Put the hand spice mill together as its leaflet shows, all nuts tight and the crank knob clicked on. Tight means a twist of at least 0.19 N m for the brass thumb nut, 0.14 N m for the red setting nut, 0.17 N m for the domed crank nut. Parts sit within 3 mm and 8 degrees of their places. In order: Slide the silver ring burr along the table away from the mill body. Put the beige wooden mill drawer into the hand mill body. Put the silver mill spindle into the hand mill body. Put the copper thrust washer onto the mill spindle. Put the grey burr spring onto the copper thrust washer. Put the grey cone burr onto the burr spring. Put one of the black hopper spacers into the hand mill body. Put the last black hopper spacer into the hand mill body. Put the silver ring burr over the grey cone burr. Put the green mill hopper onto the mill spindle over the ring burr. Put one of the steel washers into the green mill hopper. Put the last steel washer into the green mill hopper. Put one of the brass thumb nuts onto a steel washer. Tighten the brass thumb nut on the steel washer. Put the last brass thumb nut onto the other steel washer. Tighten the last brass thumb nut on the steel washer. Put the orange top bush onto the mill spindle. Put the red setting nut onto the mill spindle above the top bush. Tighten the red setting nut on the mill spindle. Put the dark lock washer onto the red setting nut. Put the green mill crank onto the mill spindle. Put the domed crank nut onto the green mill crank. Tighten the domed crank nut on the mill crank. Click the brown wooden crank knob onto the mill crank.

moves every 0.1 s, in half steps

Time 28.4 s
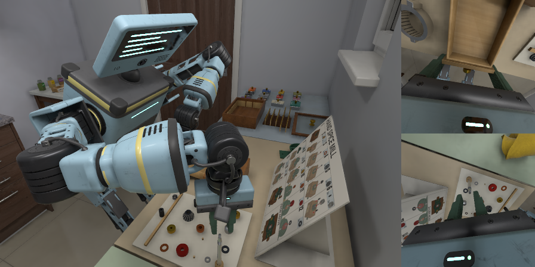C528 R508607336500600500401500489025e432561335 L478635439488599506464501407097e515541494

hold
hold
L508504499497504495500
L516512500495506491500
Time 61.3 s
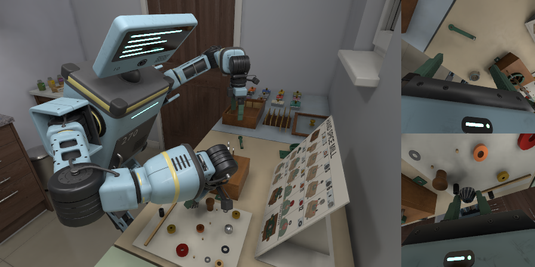C528 R490628382464588530437500422036e438577336 L537602484500600500510500401110e517552559

R566430556500514500500
R570434559500514500500e563468549
R572432561500514500500e561462555
R570434559500514500500e556462558
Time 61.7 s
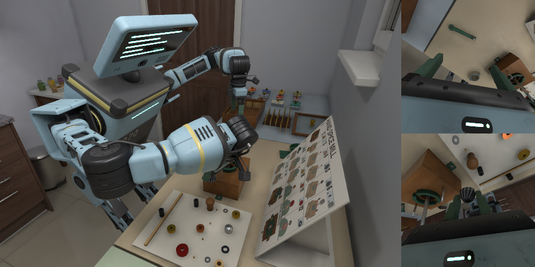C528 R505613395466588533429500429036e451570346 L537602484500600500510500401110e517552559

R569434558501514498500
R567436560500516500500
R567436557500516500500
R562440553500512500500
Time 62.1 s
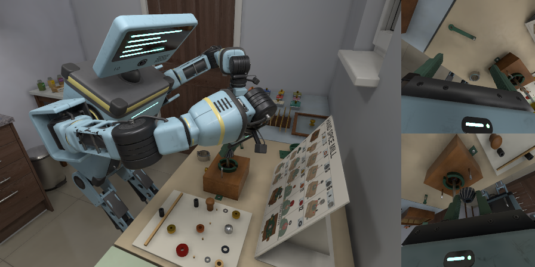C528 R520599407470588537422500437036e463564361 L537602484500600500510500401110e517552559

R553450546500510500500
R536470532500508500500
R520490516
R509500505501502498500
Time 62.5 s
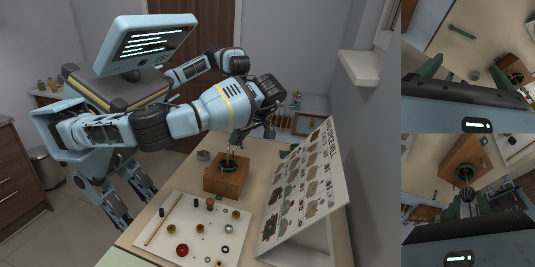C528 R526594413472588538419500441036e469561373 L537602484500600500510500400110e517552559

R502500501
hold
hold
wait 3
R495500506
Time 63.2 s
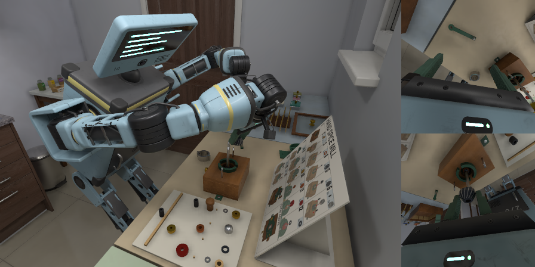C528 R526594413472588539419500441036e469561373 L537602484500600500510500401110e517552559

R487500516
R479502529e489490486
R473502537e491492485
R476500532
